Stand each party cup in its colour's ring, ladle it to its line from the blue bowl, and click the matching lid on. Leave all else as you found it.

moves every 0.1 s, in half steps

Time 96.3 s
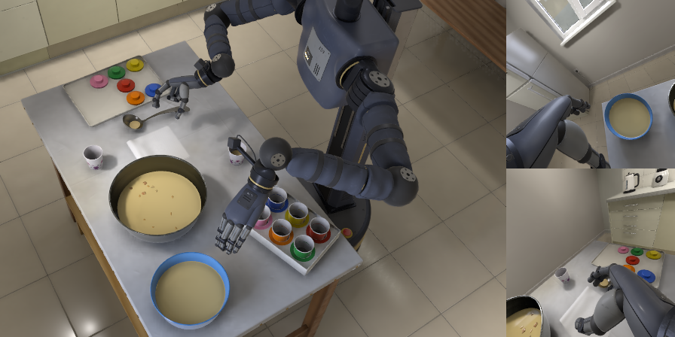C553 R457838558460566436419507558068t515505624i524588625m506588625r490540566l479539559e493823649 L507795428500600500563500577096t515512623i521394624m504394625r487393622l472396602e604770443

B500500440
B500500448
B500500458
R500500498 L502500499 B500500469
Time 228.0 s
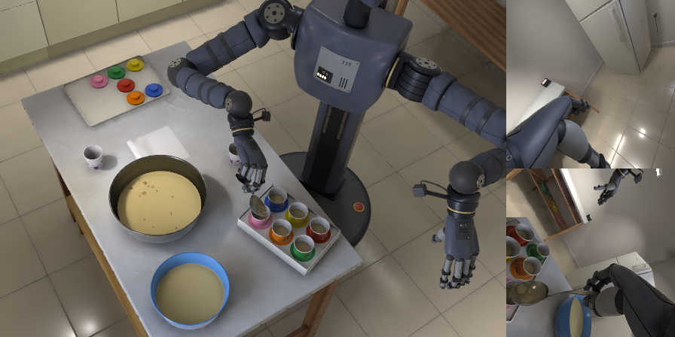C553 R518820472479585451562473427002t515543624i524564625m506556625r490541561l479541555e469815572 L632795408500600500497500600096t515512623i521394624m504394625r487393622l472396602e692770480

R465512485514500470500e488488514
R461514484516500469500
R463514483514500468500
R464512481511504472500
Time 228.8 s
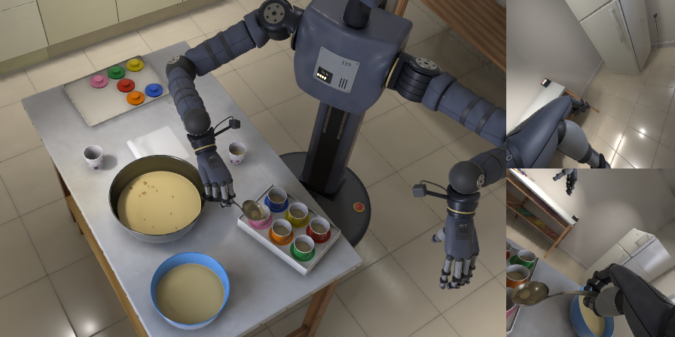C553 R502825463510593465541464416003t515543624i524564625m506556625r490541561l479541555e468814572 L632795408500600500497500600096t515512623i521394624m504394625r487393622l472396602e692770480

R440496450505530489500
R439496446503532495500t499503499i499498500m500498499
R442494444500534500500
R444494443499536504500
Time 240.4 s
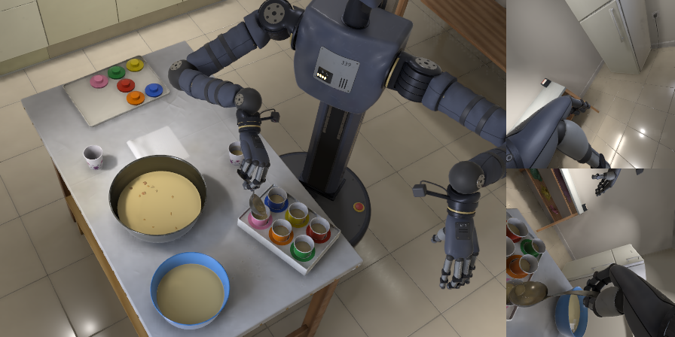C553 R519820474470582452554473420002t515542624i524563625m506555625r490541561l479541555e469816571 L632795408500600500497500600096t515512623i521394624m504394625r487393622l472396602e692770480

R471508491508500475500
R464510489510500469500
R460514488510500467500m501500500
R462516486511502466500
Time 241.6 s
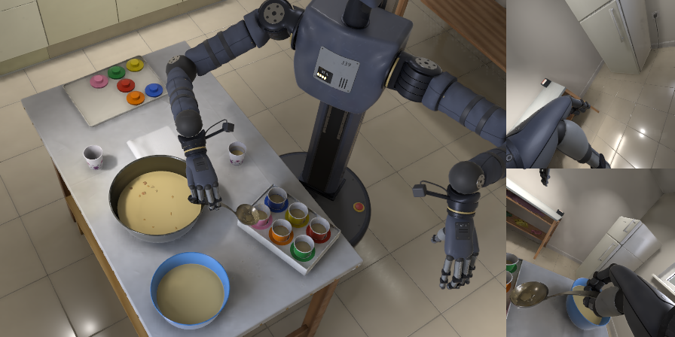C553 R496826461515592465526462411002t515542624i524563625m507556625r490541561l479541555e468814573 L632795408500600500497500600096t515512623i521394624m504394625r487393622l472396602e692770480

R497498497
hold
R500500500
hold
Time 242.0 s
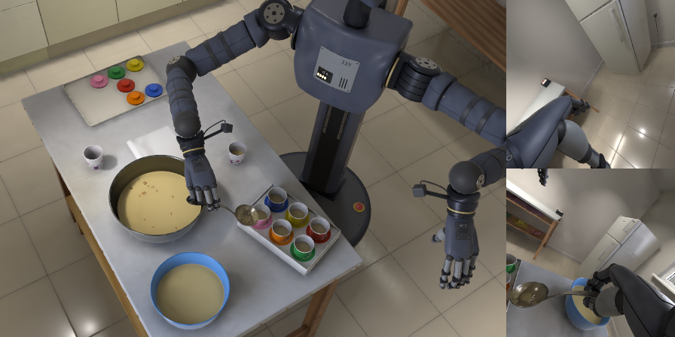C553 R495825461515592465526462411002t515542624i524563625m507556625r490541561l479541555e468814573 L632795408500600500497500600096t515512623i521394624m504394625r487393622l472396602e692770481

hold
hold
hold
hold
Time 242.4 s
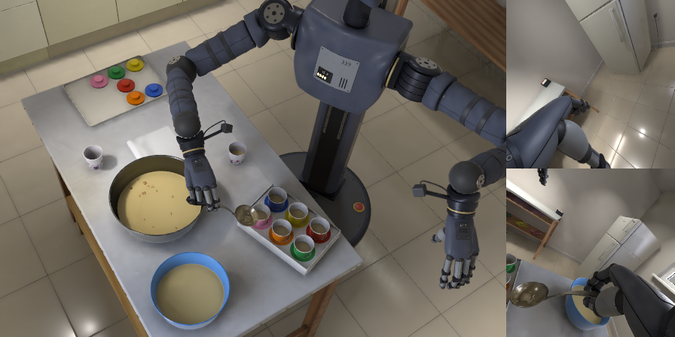C553 R495826461515592465526462411002t515542624i524563625m507556625r490541561l479541555e468814573 L632795408500600500497500600096t515512623i521394624m504394625r487393622l472396602e692770481

hold
hold
hold
hold
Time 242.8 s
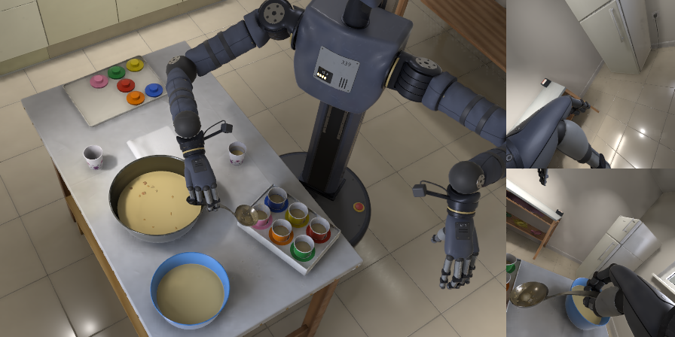C553 R495826461515592465526462411002t515542624i524563625m507556625r490541561l479541555e468814573 L632795408500600500497500600096t515512623i521394624m504394625r487393622l472396602e692770480

hold
hold
hold
hold
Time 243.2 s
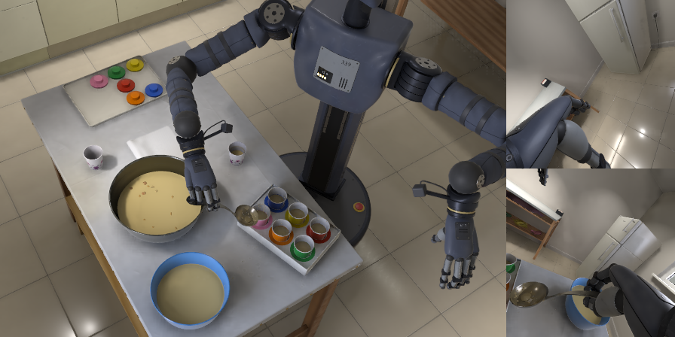C553 R495826461515592465526462411002t515542624i524563625m507556625r490541561l479541555e468814573 L632795408500600500497500600096t515512623i521394624m504394625r487393622l472396602e692770480

hold
hold
hold
R503498503501508494500
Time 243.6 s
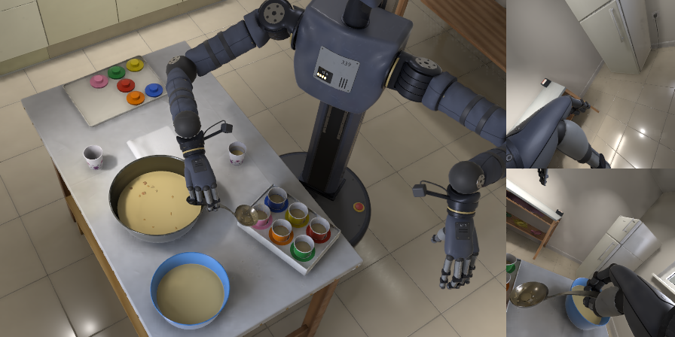C553 R495826461515592465526462411002t515542624i524563625m507556625r490541561l479541555e468814573 L632795408500600500497500600096t515512623i521394624m504394625r487393622l472396602e692770480

R504496507502518490500
R506496510503524486500
R510498511504528484500
R512500511504530483500
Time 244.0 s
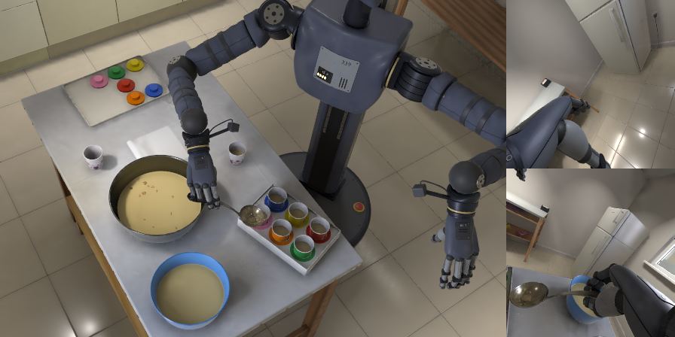C553 R497825462518592464507462408002t515542624i524563625m507556625r490541561l479541555e468816575 L632795408500600500497500600096t515512623i521394624m504394625r487393622l472396602e692770480

R510500511502530482500
R510500511502530482500
R510500511504530483500
R510500511504530483500
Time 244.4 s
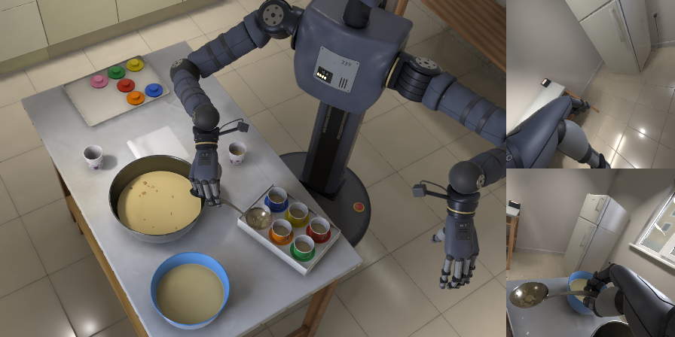C553 R499825464521590461480465408002t515542624i524563625m507556625r490541561l479541555e471821577 L632795408500600500497500600096t515512623i521394624m504394625r487393622l472396602e692770480

R512504511504530483500
R510504511502530484500
R509502513502530484500
R509504513504530483500
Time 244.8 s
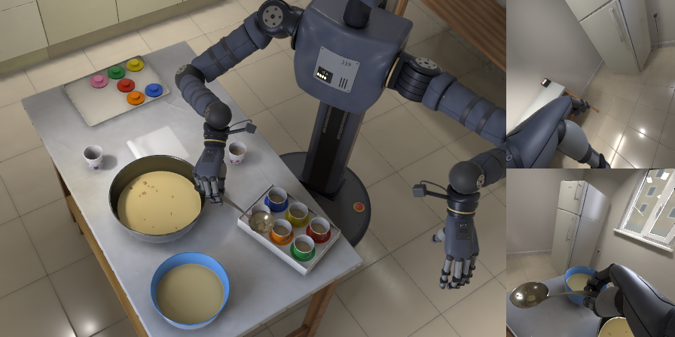C553 R501826467523588458455471415002t515542624i524563625m507556625r490541561l479541555e474827576 L632795408500600500497500600096t515512623i521394624m504394625r487393622l472396602e692770480

R512504511504528483500
R512506511504528483500
R510504511502530482500
R510504511502530482500
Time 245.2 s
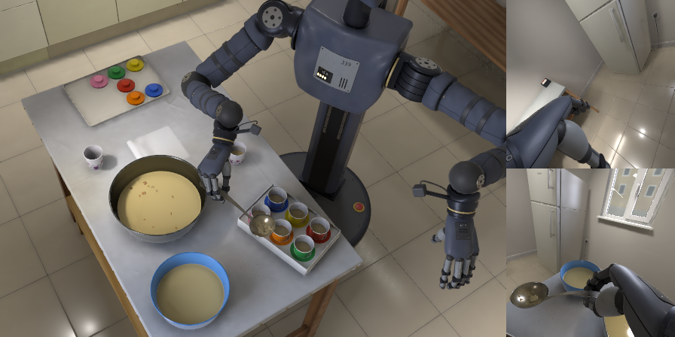C553 R504827469525585454434481427002t515542624i524563625m507556625r490541561l479541555e479832574 L632795408500600500497500600096t515512623i521394624m504394625r487393622l472396602e692770480

R512506511504530483500
R512506511504530483500
R512506511504530484500
R510506511504530484500e521512481
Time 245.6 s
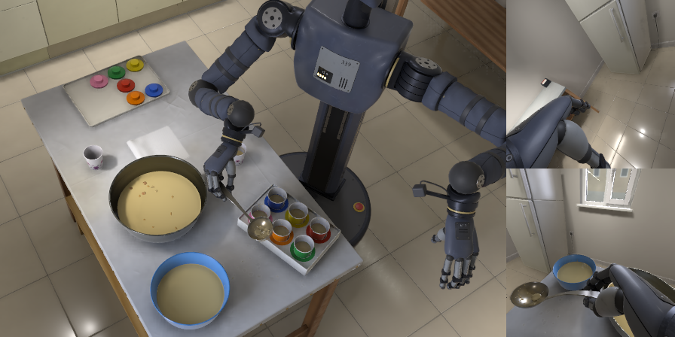C553 R506828471525583451417492445002t515542624i524563625m507556625r490541561l479541555e486836570 L632795408500600500497500600096t515512623i521394624m504394625r487393622l472396602e692770480

R510504511504528483500
R508502510503524486500
R508502508502518490500
R505502503501510494500
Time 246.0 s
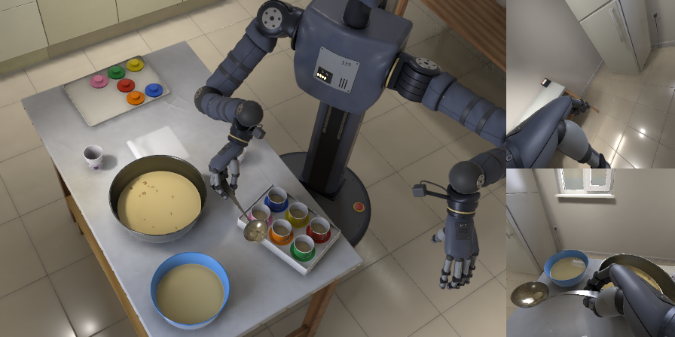C553 R508829473524582448408503461002t515542624i524563625m507556625r490541561l479541555e490838566 L632795408500600500497500600096t515512623i521394624m504394625r487393622l472396602e692770480

hold
hold
hold
hold
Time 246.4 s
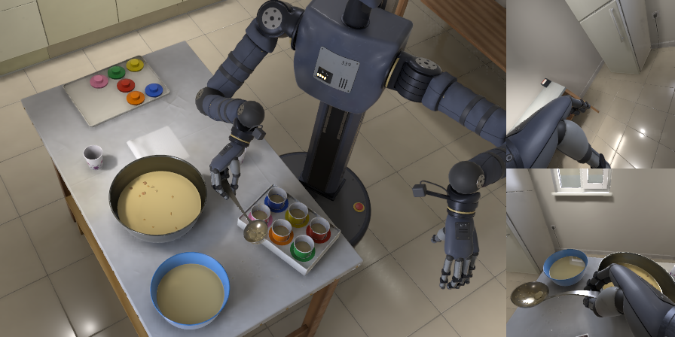C553 R508829473525582448407504462002t515542624i524563625m507556625r490541561l479541555e491838565 L631795408500600500497500600096t515512623i521394624m504394625r487393622l472396602e692770480

hold
R500498502498500500500
B500500498
B500500492
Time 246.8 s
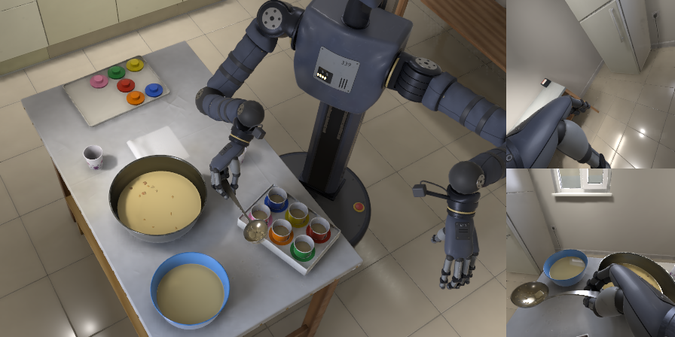C553 R508829474525581447407503462002t515542624i524563625m507556625r490541561l479541555e490838566 L631795408500600500497500600096t515512623i521394624m504394625r487393622l472396602e692770480

B500500481
R498500500 B500500470
R496500501 L494498500 B500500460
B500500452
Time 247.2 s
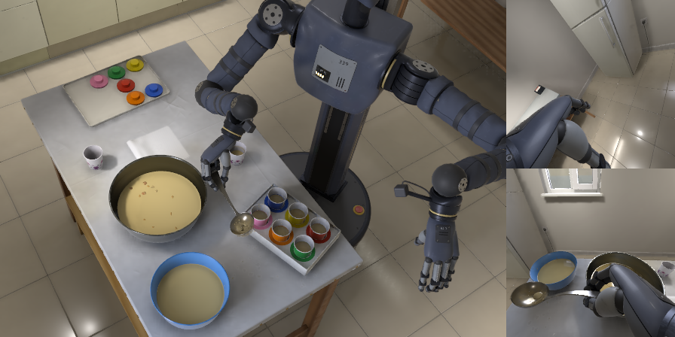C553 R501829479521581446405503469002t515542624i524563625m507556625r490541561l479541555e489838575 L620795406500600500504500600096t515512623i521394624m504394625r487393622l472396602e683770473

B500500444
R500500502 B500500438
B500500432
L498500501 B500500428
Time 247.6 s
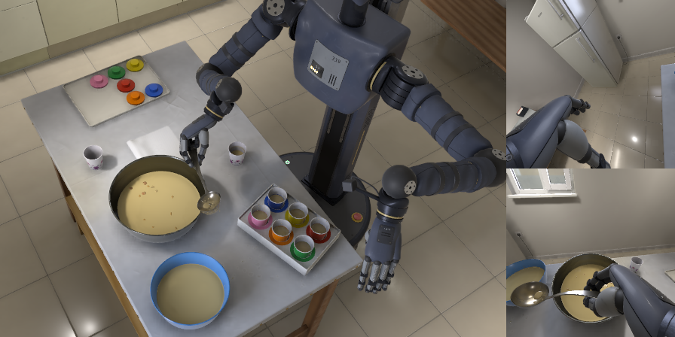C553 R484829498511581443401503486002t515542624i524563625m507556625r490541561l479541555e490838595 L587795405500600500522500598096t515512623i521394624m504394625r487393622l472396602e660770458

B500500425
R500500502 B500500423
B500500422
B500500423
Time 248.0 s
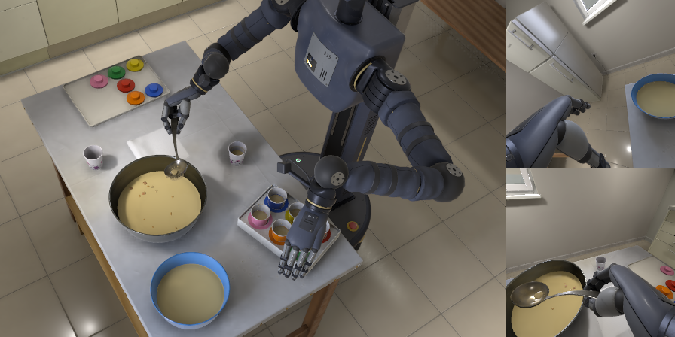C553 R467829527497581442401503509002t515542624i524563625m507556625r490541561l479541555e495838620 L545795412500600500544500590096t515512623i521394624m504394625r487393622l472396602e628770446

B500500426
B500500430
B500500435
B500500441
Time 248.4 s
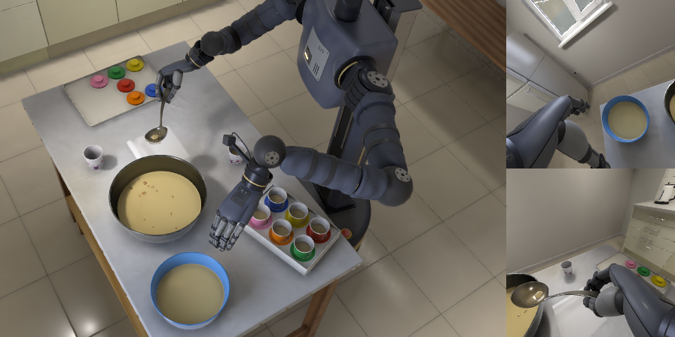C553 R457829557484581444405504531002t515542624i524563625m507556625r490541561l479541555e506838641 L508795428500600500563500578096t515512623i521394624m504394625r487393622l472396602e598770443

B500500449
L502500499 B500500458
B500500467
R500498498 B500500476
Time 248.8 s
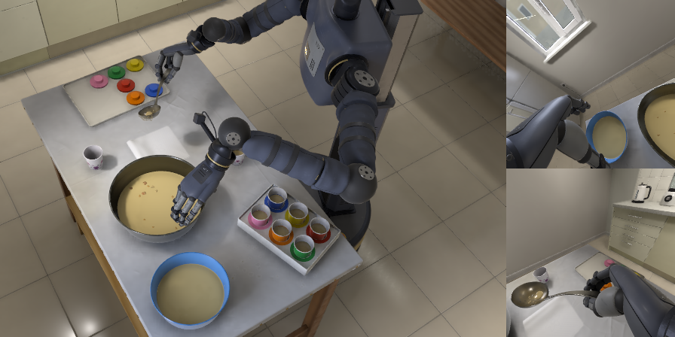C553 R455829580476581447411504546002t515542624i524563625m507556625r490541561l479541555e515838653 L484795444500600500574500567096t515512623i521394624m504394625r487393622l472396602e579770444

L502500499 B500500487
R501498496 L505500497
hold
hold
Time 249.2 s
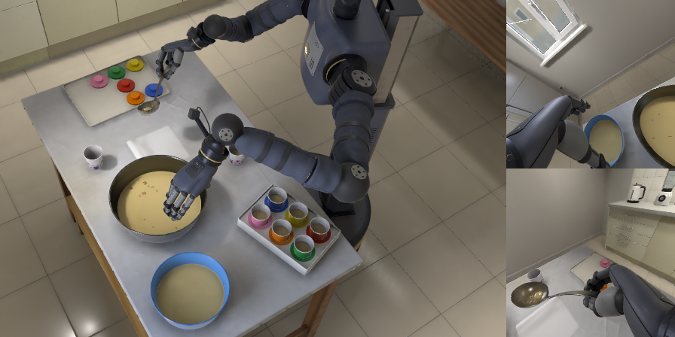C553 R455829583474581448413504548002t515542624i524563625m507556625r490541561l479541555e516838654 L481796446500600500576500565096t515512623i521394624m504394625r487393622l472396602e576770444

hold
hold
Rt500503499i500498499m499499499
hold
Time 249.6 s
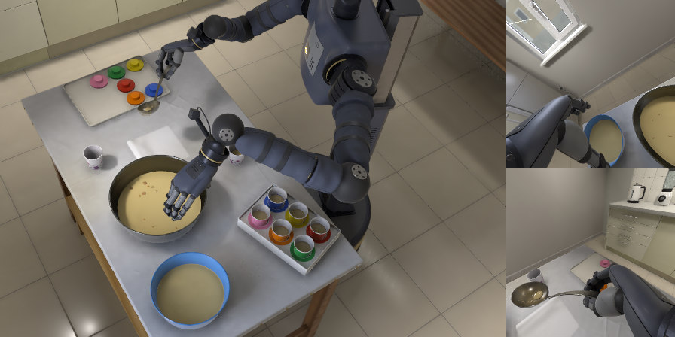C553 R455829583474581448413504548002t515542624i524563625m507556625r490541561l479541555e516838654 L481795446500600500576500565096t515512623i521394624m504394625r487393622l472396602e576770444

R502504500500502500500
R502510500498506501500
R504520501498512501500
R504532501497520503500
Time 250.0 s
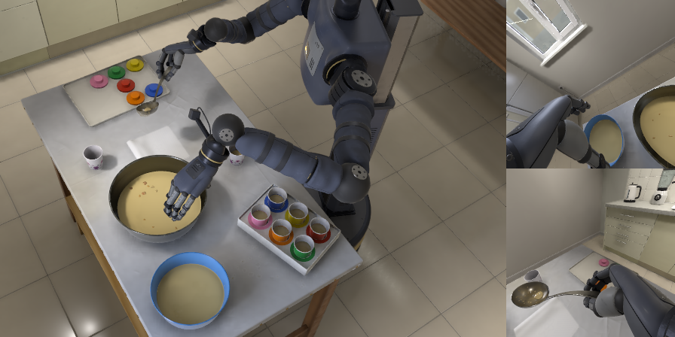C553 R455832583471581448415503553002t514542624i524563625m506556624r490541561l479541555e517840654 L481795446500600500576500565096t515512623i521394624m504394625r487393622l472396602e576770444

R504544501495526505500
R506550500493532504500
R508554500495534505500
R506554501495534505500e530524481
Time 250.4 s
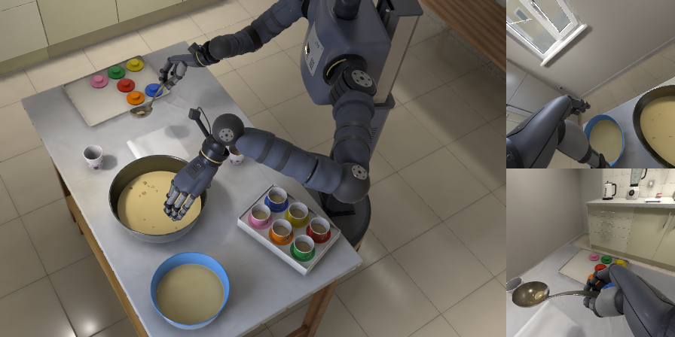C553 R456842583457578454429503570002t514542624i524563625m506556624r490541561l479541555e525846650 L481795446500600500576500565096t515512623i521394624m504394625r487393622l472396602e576770444

R506554501493534504500e528520480
R506554500493532504500
R508554500495532505500
R506554501495534505500
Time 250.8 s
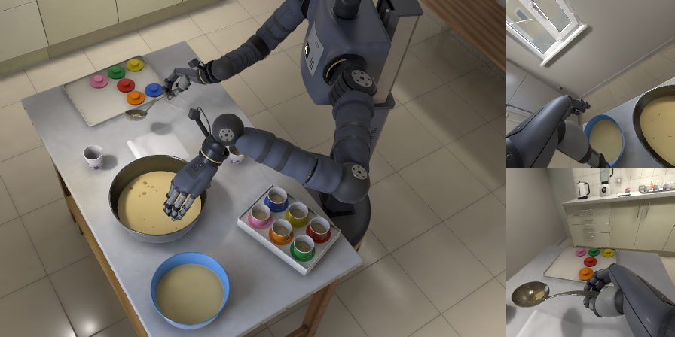C553 R457854583444574463449504586002t514542624i524563625m506556624r490541561l479541555e531851644 L481795446500600500576500565096t515512623i521394624m504394625r487393622l472396602e576770444

R506554500495532505500t502504499i499498500m500500501
R506554500495530505500e520512470
R504550501495524503500
R502544500498514501500
